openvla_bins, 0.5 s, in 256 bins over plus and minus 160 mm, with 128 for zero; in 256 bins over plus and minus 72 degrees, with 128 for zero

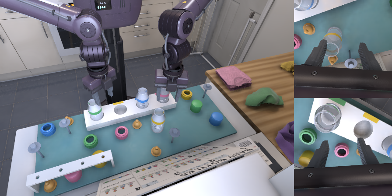R -167 -2 685, -3 68 73, 64 -55 54, 53. L 79 -1 678, -4 68 74, 100 6 0, 60. Base. Camera 670, 3 -68 -73

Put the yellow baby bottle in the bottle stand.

43 159 101 128 128 128 124 106 153 120 128 128 128 139 128 128 128
